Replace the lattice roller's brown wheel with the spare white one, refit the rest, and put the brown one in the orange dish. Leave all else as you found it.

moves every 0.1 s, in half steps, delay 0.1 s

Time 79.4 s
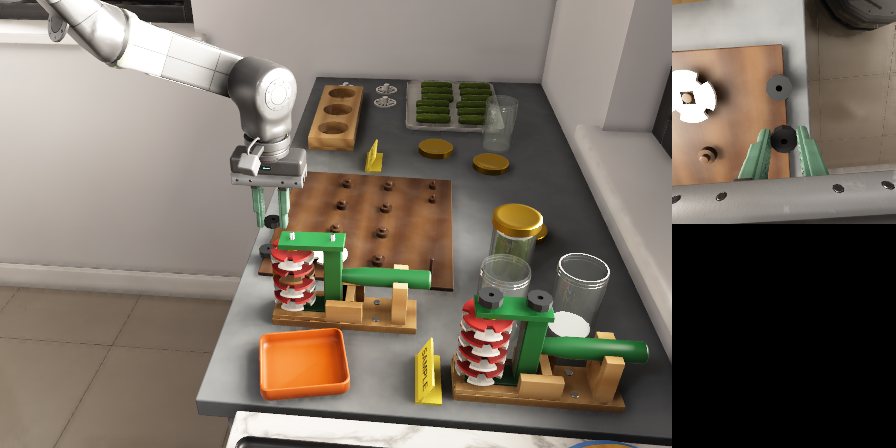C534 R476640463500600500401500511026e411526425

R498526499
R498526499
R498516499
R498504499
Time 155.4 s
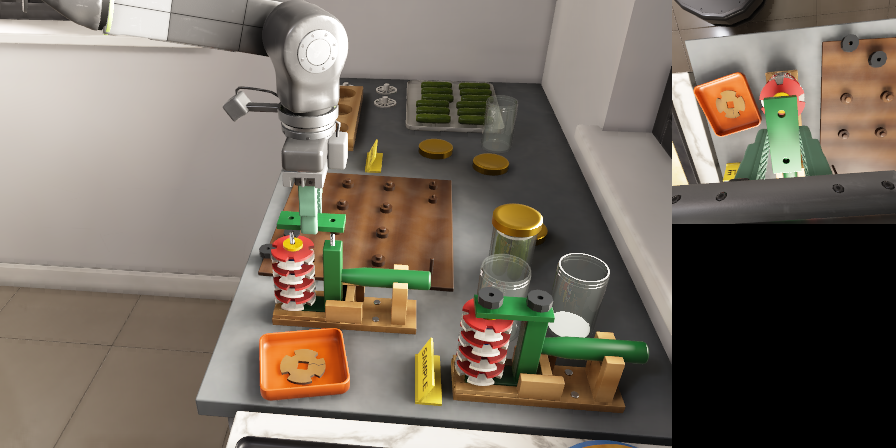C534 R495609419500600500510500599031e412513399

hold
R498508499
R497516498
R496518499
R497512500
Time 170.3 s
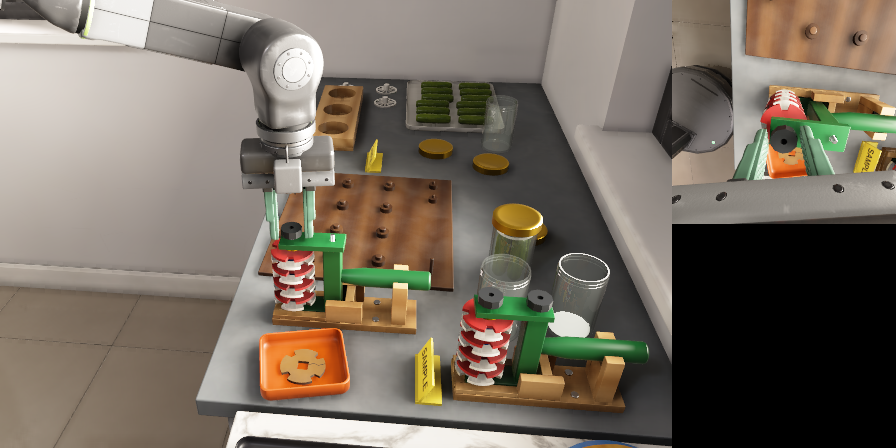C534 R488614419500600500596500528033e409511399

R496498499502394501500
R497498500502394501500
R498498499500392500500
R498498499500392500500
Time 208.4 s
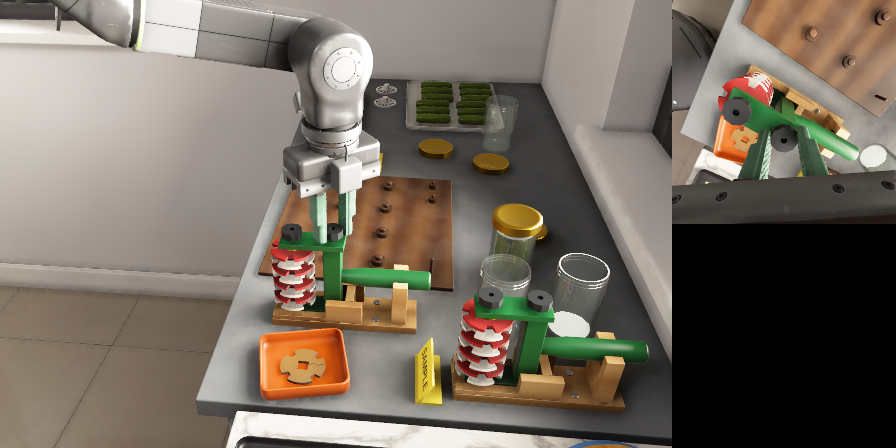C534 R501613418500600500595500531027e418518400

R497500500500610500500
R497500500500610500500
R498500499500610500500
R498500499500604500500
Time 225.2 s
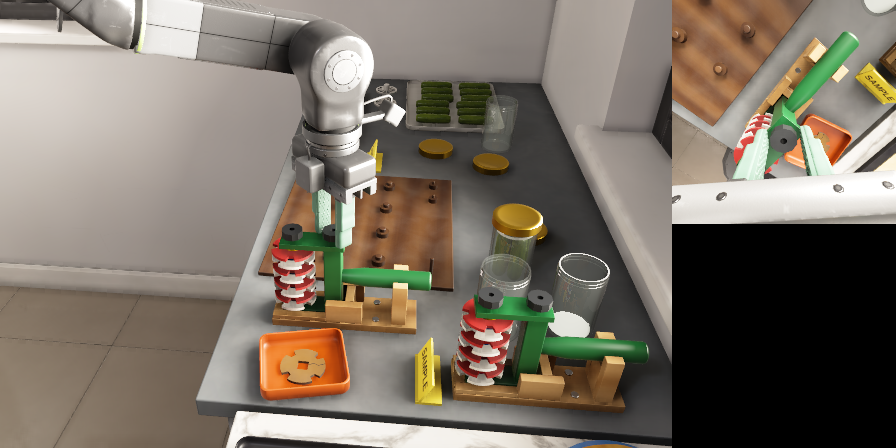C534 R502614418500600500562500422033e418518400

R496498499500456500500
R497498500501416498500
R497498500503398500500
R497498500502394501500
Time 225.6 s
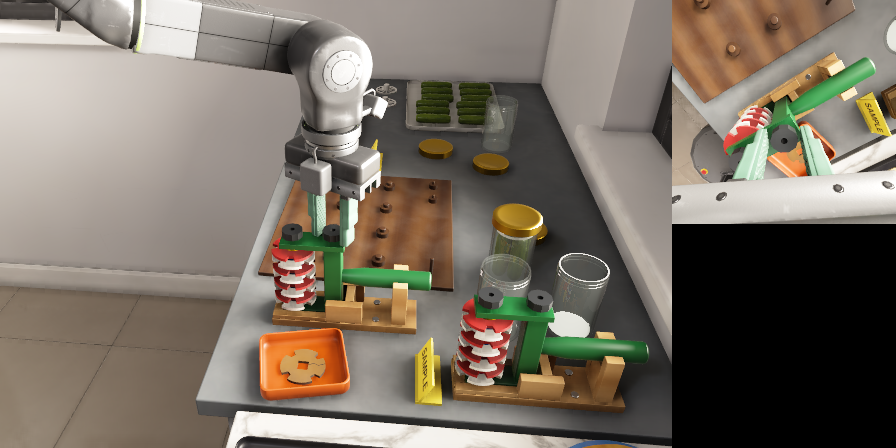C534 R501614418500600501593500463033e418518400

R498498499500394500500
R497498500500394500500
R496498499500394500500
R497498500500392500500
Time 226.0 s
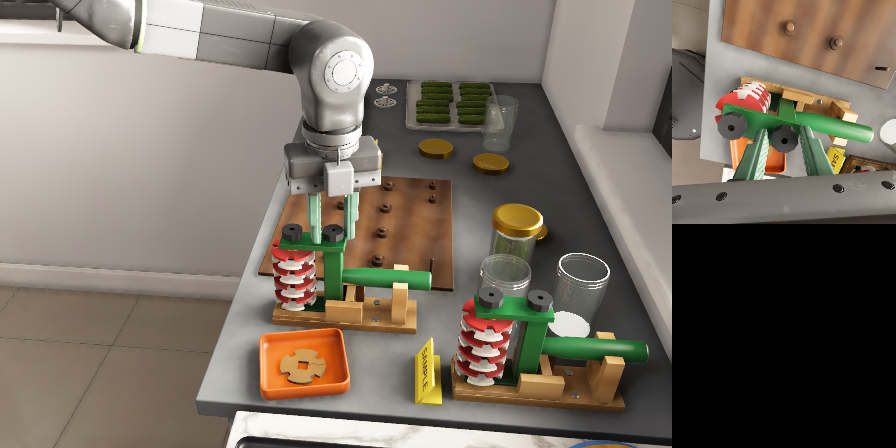C534 R501614418500600500591500541033e418518400

R498498499500392500500
R498498499500394500500
R497498500500394500500
R497498500502394501500
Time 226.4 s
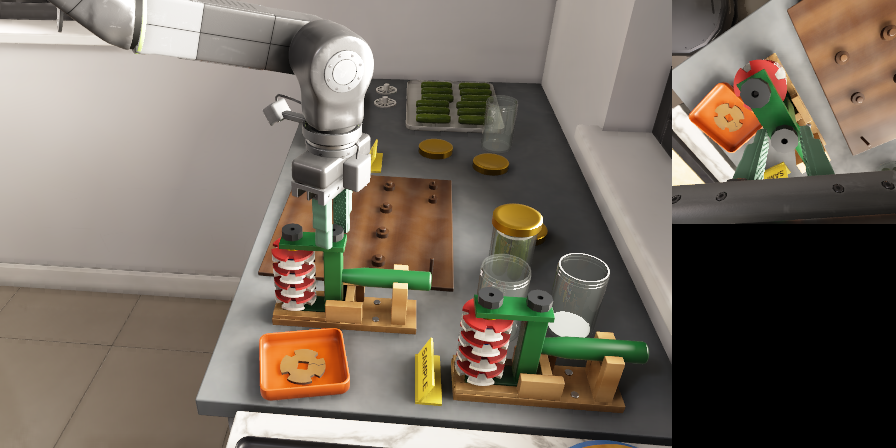C534 R501614418500600500533501594033e418518400

R497498500502394501500
R497498498500394500500
R496498499501394498500
R497496500501394498500
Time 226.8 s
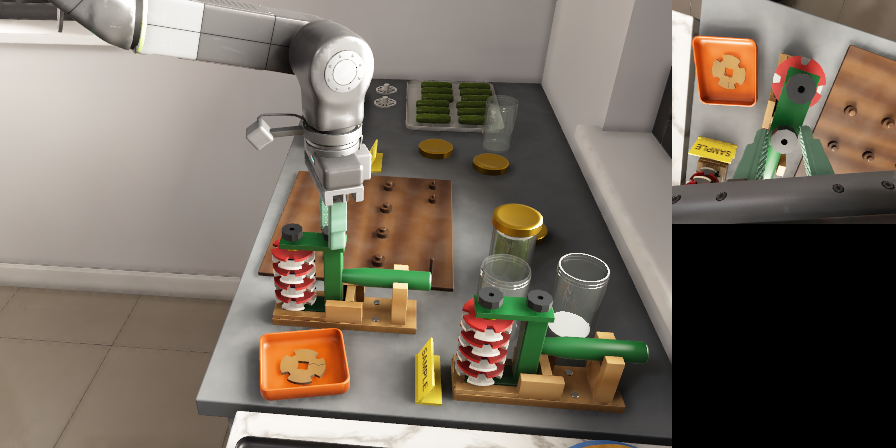C534 R501614418500600500455500590033e418518400

R498498499500394500500
R498498499500394500500
R497498500500394500500
R497498500500394500500
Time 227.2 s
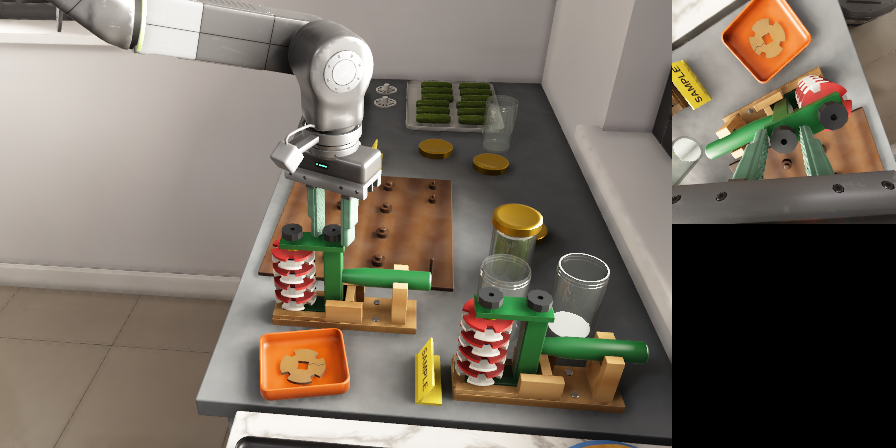C534 R501614418500600500405500530033e418518400

R497498500500394500500
R498498499500394500500
R498498499500394500500
R497498500500394500500
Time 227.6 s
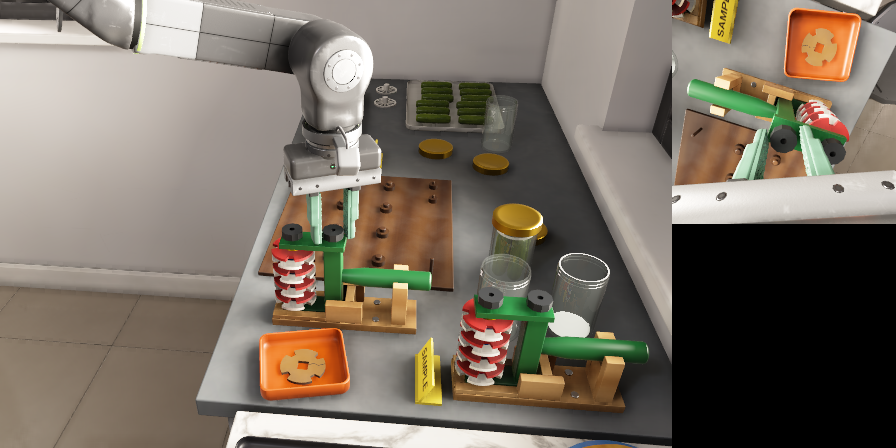C534 R502614418500600499412500453033e418518400

R497498500501394498500
R496498499503394500500
R497498498500394500500
R498498499500400500500
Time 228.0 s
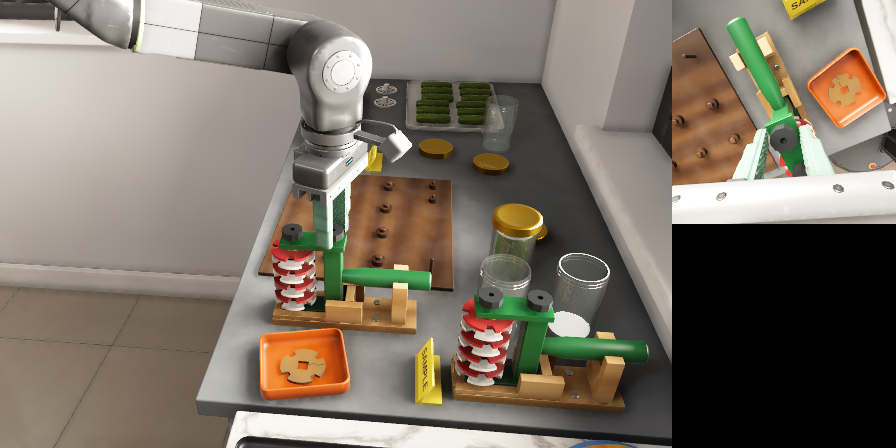C534 R501614418500600500473500404033e418518400

R497498500500438500500
R497498500500478500500
hold
R497498500500500500483
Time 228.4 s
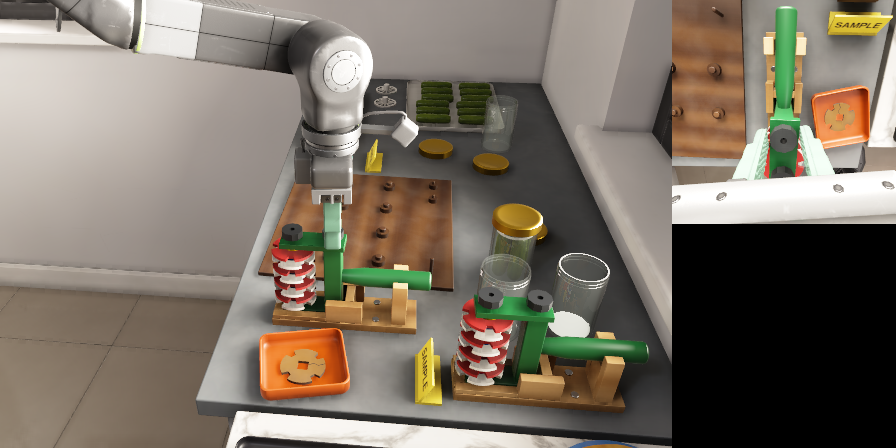C534 R501614418500600500501500400033e418518400

hold
hold
hold
hold
hold
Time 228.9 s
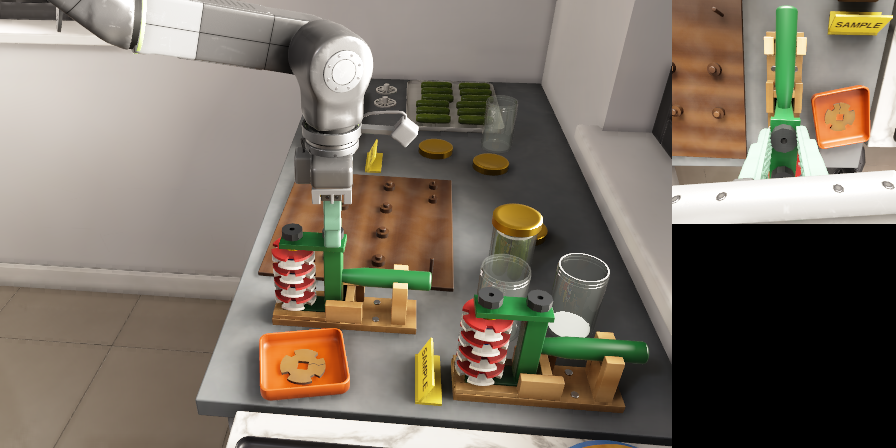C534 R501614418500600500500500400026e418518400

R498498499500508500500
R498498499500544500500
R497498500500584500500
R496498499498602499500
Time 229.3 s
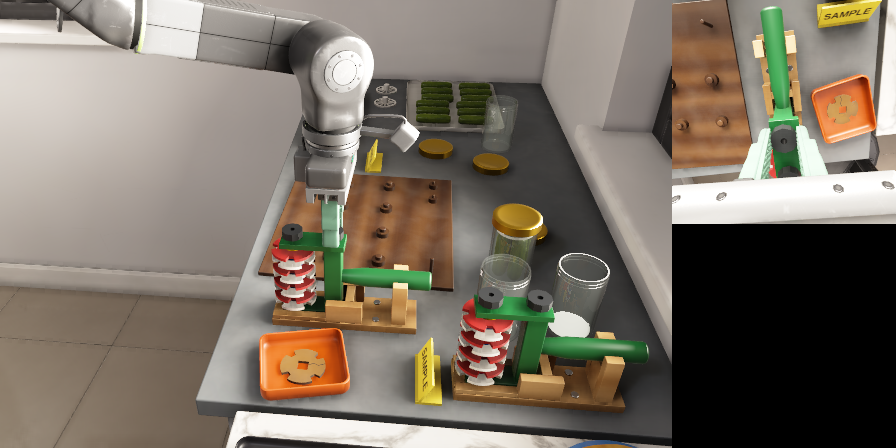C534 R502614418500600500468500405025e418518400

R496498499498606499500
R497498498498606499500
R498498499500606500500
R498498499500606500500
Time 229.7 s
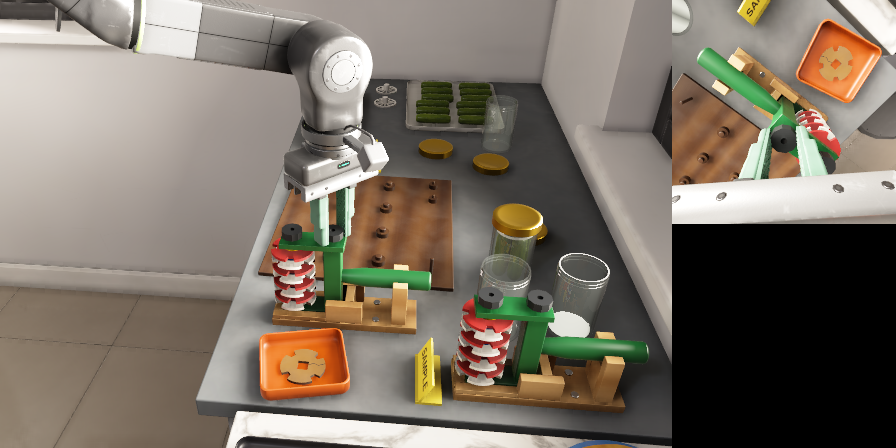C534 R501614418500600500410500457025e418518400

R497498500498608499500
R496498499497608500500
R496498499500606500500
R497498498500606500500
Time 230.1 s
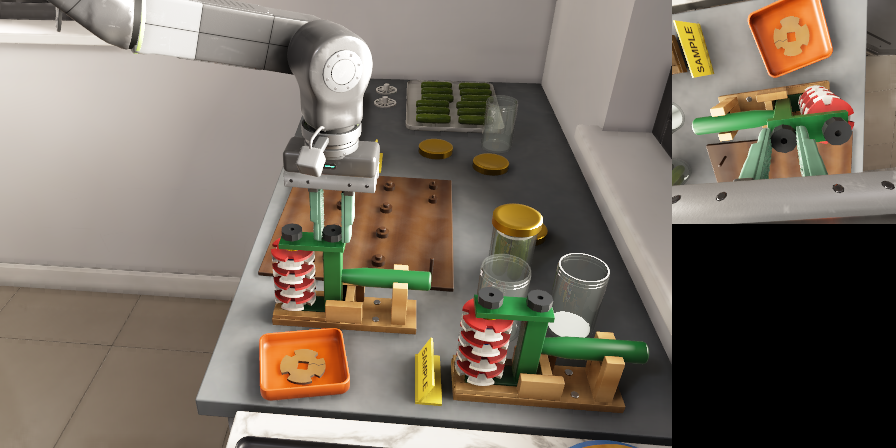C534 R501614418500600500406500535025e418518400

R498498499500606500500
R497498500500606500500
R497498500500606500500
R497498500500606500500
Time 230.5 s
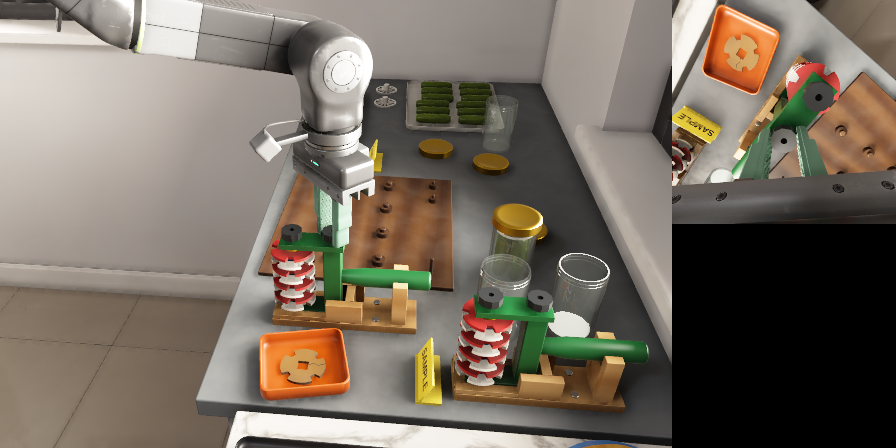C534 R501614418500600500460500592025e418518400

R497498500500606500500
R497498500500608500500
R497498500500608500500
R497498500500606500500
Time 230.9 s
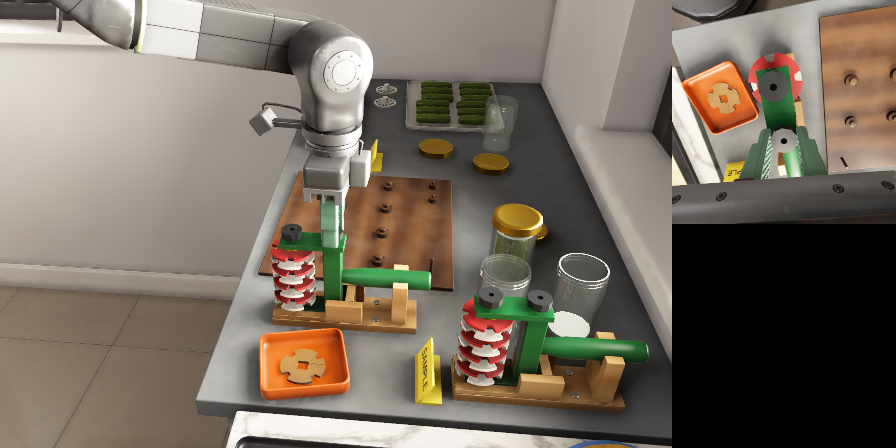C534 R501614418500600500538500592025e418518400

R497498500500606500500
R497498500500606500500
R497498500500606500500
R496498499500606500500
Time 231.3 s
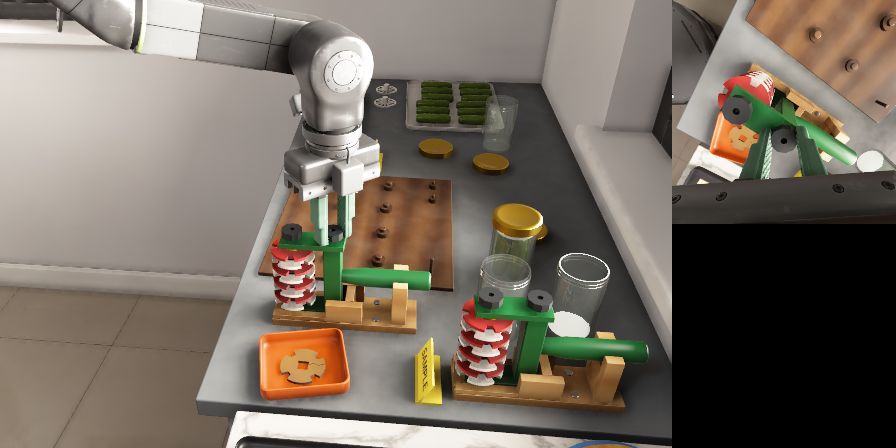C534 R501614418500600500593500537025e418518400

R497498498500606500500
R498498499500606500500
R497498500500608500500
R497498500500608500500
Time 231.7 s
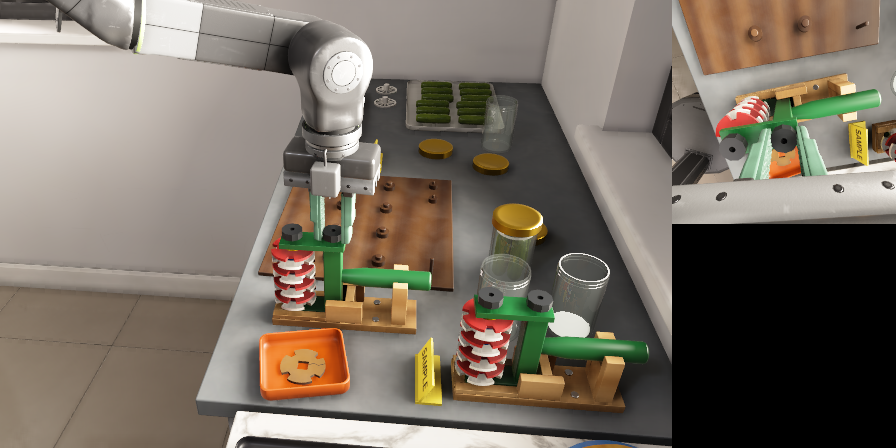C534 R502614418500600500591500459025e418518400

R496498499500598500500
R496498499500562500500
hold
hold
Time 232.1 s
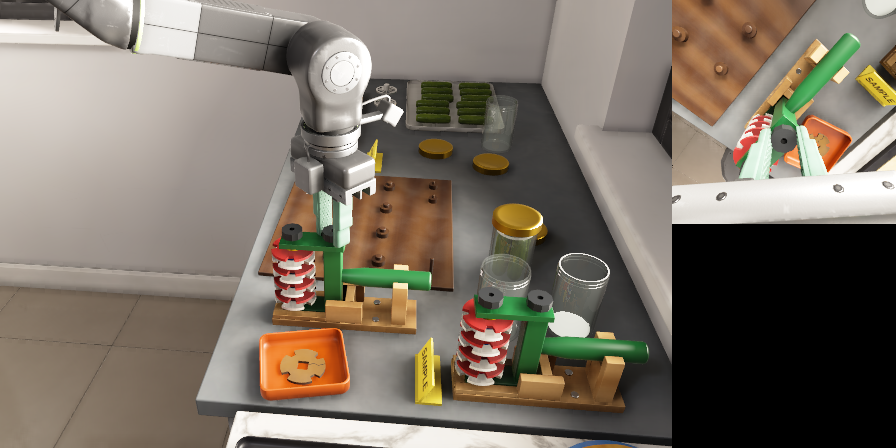C534 R501614418501600500562500422025e418518400

hold
R497498500499500502510
R497498500499500502508
hold
hold
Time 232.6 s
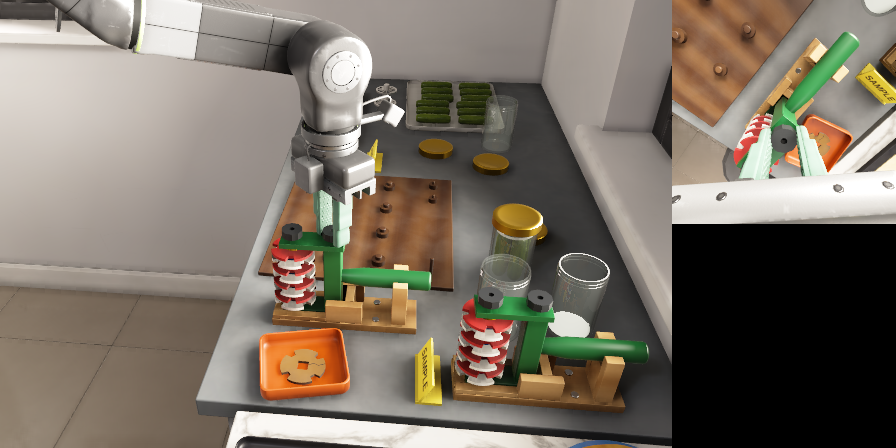C534 R501614418500600500562500422025e418518400

hold
hold
R498498499500476500500
R498498499500432500500
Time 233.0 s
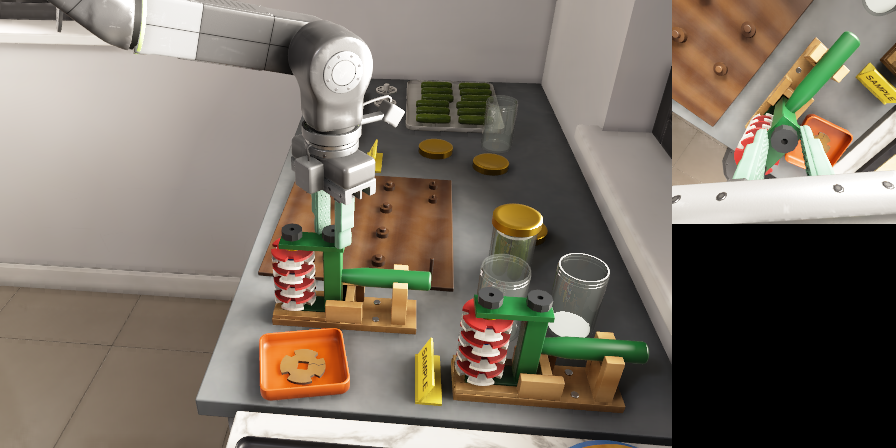C534 R501614418500600500567500426033e418518400

R497496498502402501500
R496496499502394501500
R497498500501394498500
R497498500501392498500
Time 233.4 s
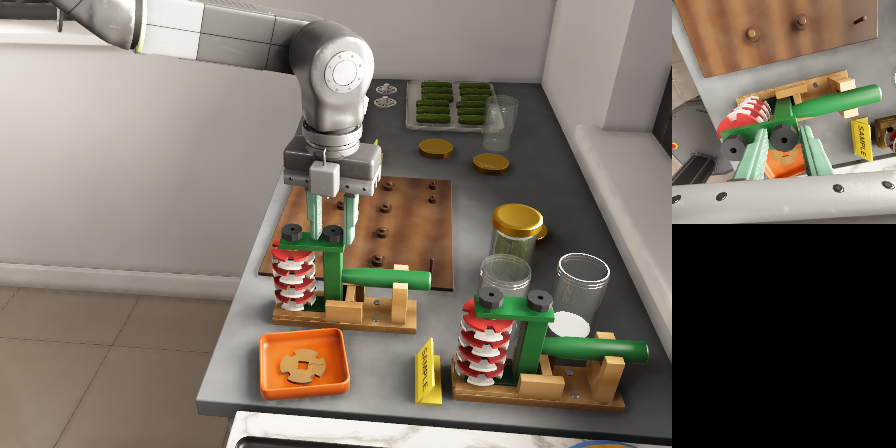C534 R501614418500600500600500493033e418518400

R497498500500392500500
R498498499500392500500
R497498500500392500500
R497498500500392500500
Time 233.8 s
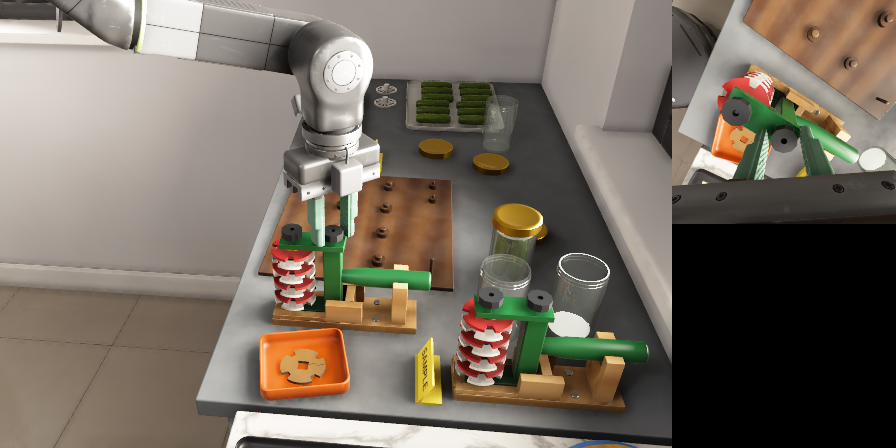C534 R501614418500600500573500568033e418518400

R497498500500392500500
R498498499502392501500
R497498498502392501500
R497498498500392500500
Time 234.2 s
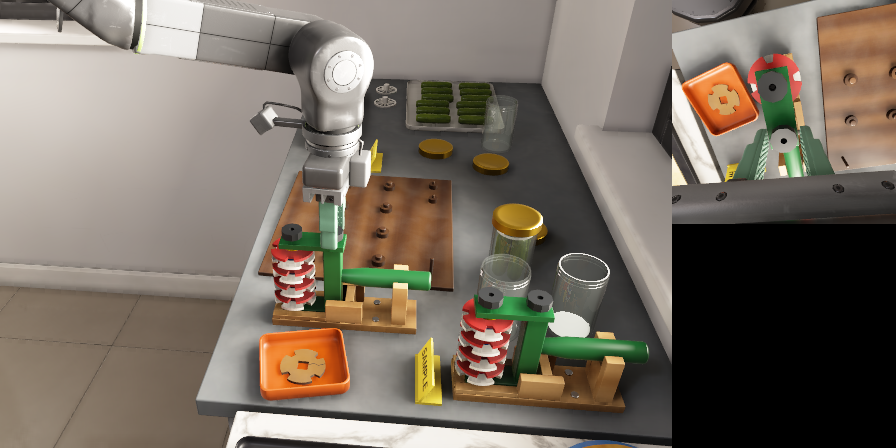C534 R501614418499600500500500600033e418518400

R497498500500392500500
R497498500500394500500
R497498500500394500500
R497498500501392498500
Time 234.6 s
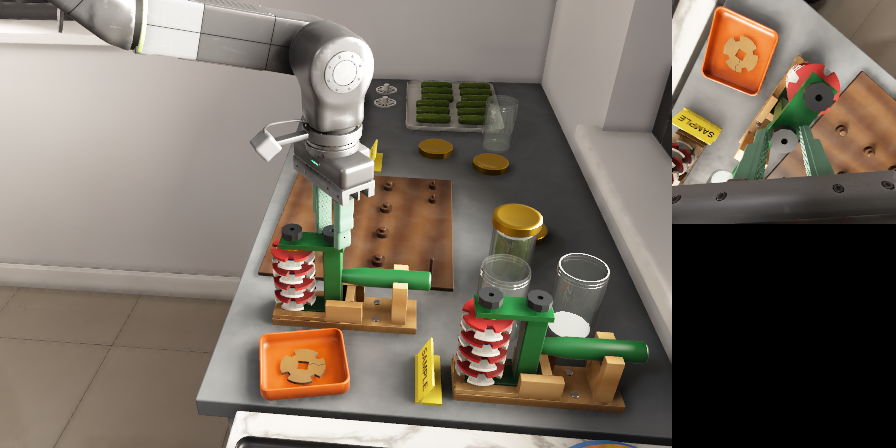C534 R501614418500600500428500570033e418518400

R497498500501392498500
R498498499500392500500
R498498499500392500500
R497498500500392500500
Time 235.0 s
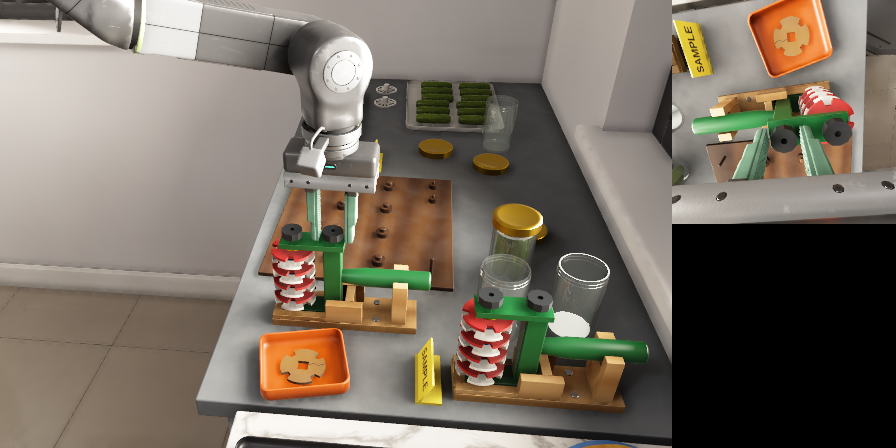C534 R502614418500600500400500495033e418518400

R496498499500392500500
R497498500500392500500
R498498499500392500500
R498498499500392500500
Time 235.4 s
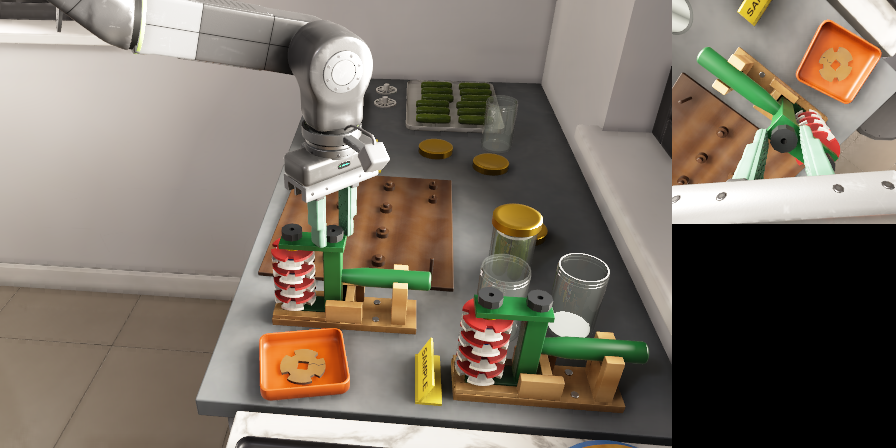C534 R501614418500600500435500424033e418518400

R497498500500392500500
R497498500503394500500
R497498500503418500500
R497498498500460500500
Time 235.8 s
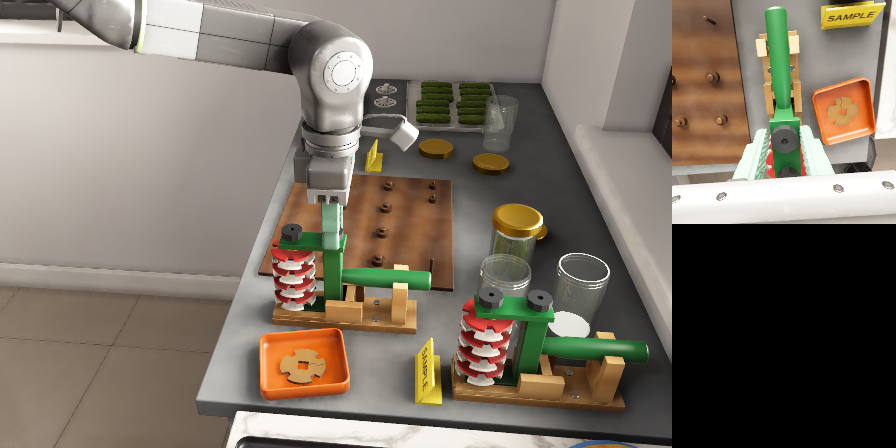C534 R502614418500600501503501400033e418518400

hold
R497498500
R497498500500500500483
hold
hold
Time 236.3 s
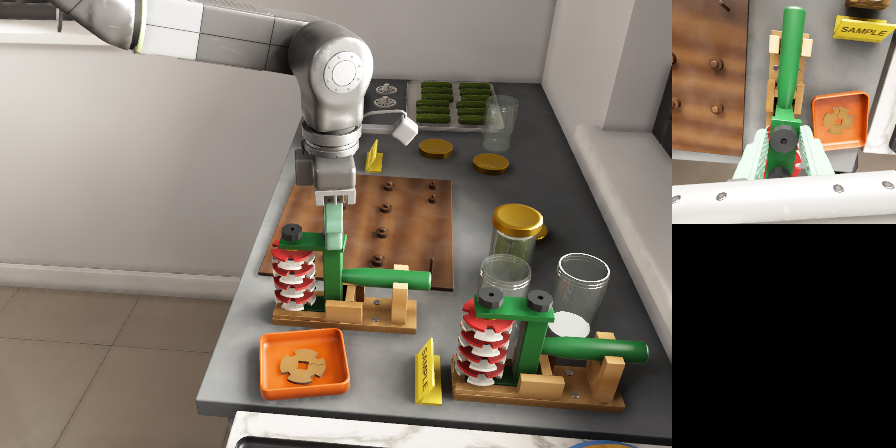C534 R501614418500600500508500400027e418518400

hold
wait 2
R497496500501524498500
R497498500501568498500
R498498499500598500500
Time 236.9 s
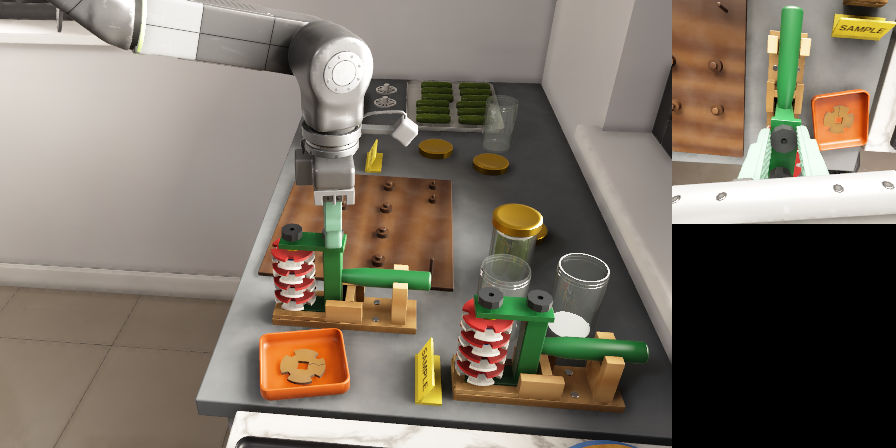C534 R501614418500600500494500400027e418518400

R498498499500606500500
R498498499498608499500
R497498500498608499500
R496498499498608499500
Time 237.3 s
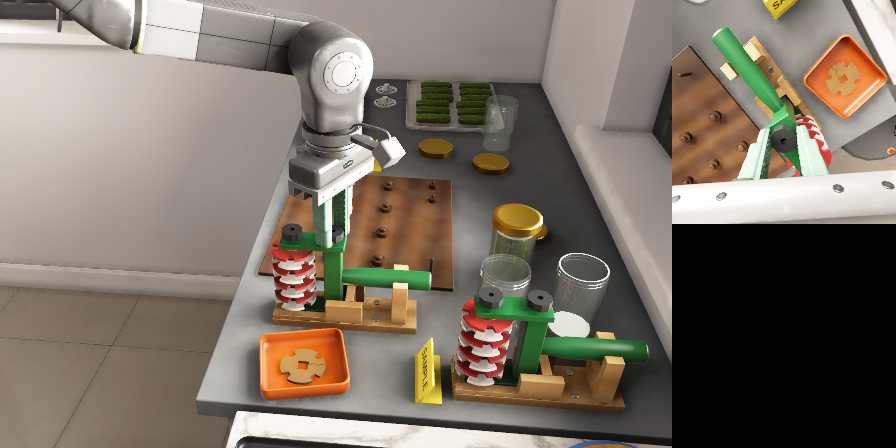C534 R502614418500600500424500435027e418518400

R496498499500608500500
R497498498500608500500
R498498499499608502500
R498498499499608502500
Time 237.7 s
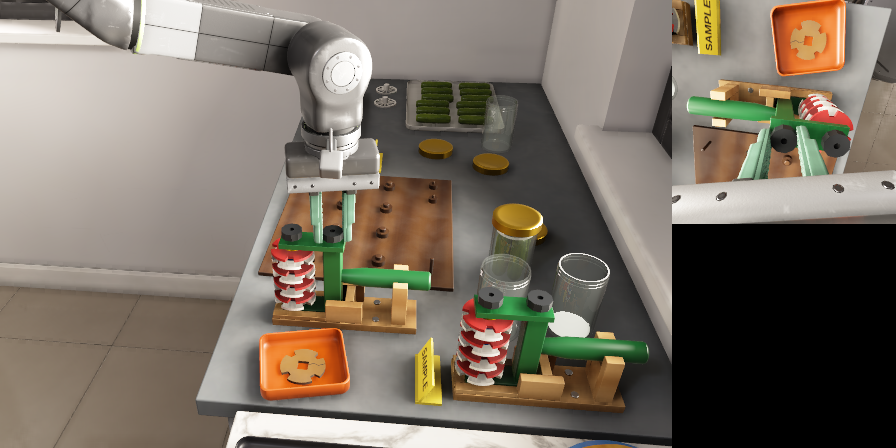C534 R501614418500600500401500510027e418518400

R497498500500608500500
R496498499500608500500
R496498499499608502500
R496498499499608502500
